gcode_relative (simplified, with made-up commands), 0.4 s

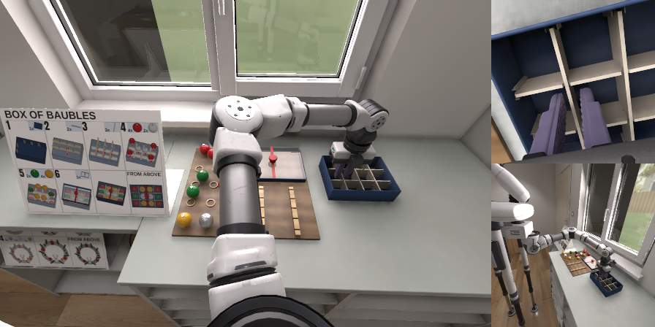R 788 -145 35, 0 0 -100, 25 -97 0, 16. Base. Head 16 45. Camera 248 22 561, 68 20 -71, 28 -96 0

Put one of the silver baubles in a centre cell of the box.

G91 G1 X-5.5 Y7.6 Z34.6 A0.0 B0.0 C0.0 S20.1
